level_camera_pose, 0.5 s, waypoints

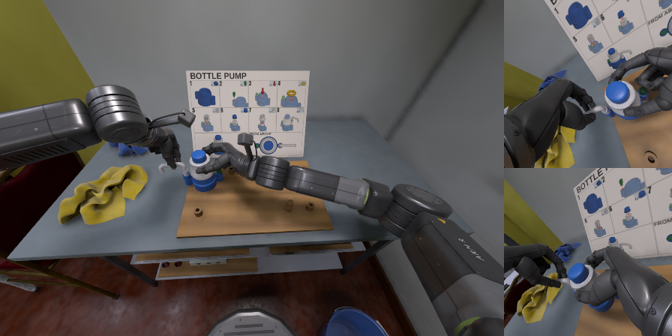R -142 360 375, -93 37 -5, -5 0 100, 52, tips 18 12 124, 25 79 126, 7 79 125, -10 43 56, -22 42 50. L -218 345 363, 2 100 -3, 19 -3 -98, 7, tips 14 -34 125, 24 -56 126, 6 -56 126, -10 -43 56, -22 -42 51. Base. Head -3 37. Camera 462, 1 71 70, 100 -1 0
R465590344407537495495500600052t500500500i500500500m500500500r500500500l500500500 L445586341502600497519497402007t500500500i500500500m500500500r500500500l500500500 B500500500 E500500

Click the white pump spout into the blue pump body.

R465590344407537495495500600062t499494500i500507500m500506500r500500501l501500501 L445586341502600497519497402016t500505500i500493500m500493500r500500501l501501501 E499500
